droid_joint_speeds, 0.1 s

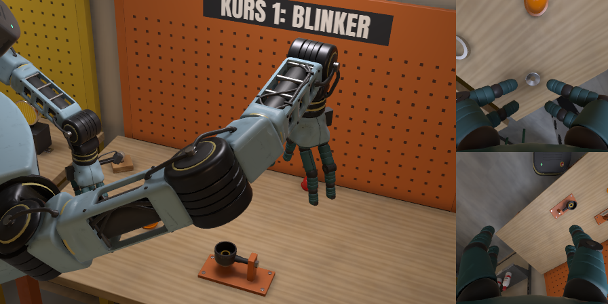R joints 125 37 -111 74 116 -98 -57, 536 -238 430, 0 0 -100, 0 100 0, 112, tips 19 -66 131, 19 66 131, -19 66 131, -19 -66 131. L joints 92 78 -124 138 -115 69 -25, 293 257 115, -1 0 -100, 0 -100 0, 37, tips 19 27 111, 19 -27 111, -19 -27 111, -19 27 111. Torso joints 833. Base. Camera -45 -951 1067, 43 72 -55, 86 -50 2

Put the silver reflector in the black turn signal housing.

[0.00, 0.00, 0.00, 0.01, 0.00, 0.00, 0.00, 0.00, 0.000, 0.000, 0.000, 0.000, 0.000, 0.000, 0.000, 0.000, 0.000, 0.000, 0.000, 0.000, -0.82, -0.18, 0.08, -0.19, -0.72, -0.32, 0.37, 0.67, 0.000, 0.000, 0.000, 0.000, 0.000, 0.000, 0.000, 0.000, 0.000, 0.000, 0.000, 0.000, 0.001, 0.000, 0.000, 0.00]
